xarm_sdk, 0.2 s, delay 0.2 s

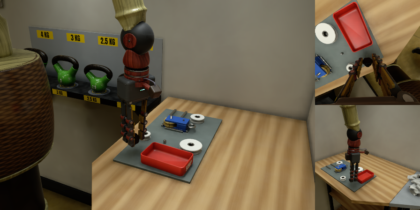R 197 -461 918, 2 6 -100, -97 24 0, 32. Base. Camera -324 -907 1303, 75 53 -39, 59 -81 2
arm.set_servo_cartesian([196.8, -460.8, 917.6, -179.8, 3.5, -103.7])
arm.set_gripper_position(205)
base.move(0.0, 0.0, 0.0)

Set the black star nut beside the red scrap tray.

arm.set_servo_cartesian([197.7, -458.0, 921.7, -180.1, -11.0, -103.7])
arm.set_gripper_position(0)
base.move(0.1, 0.0, 0.0)
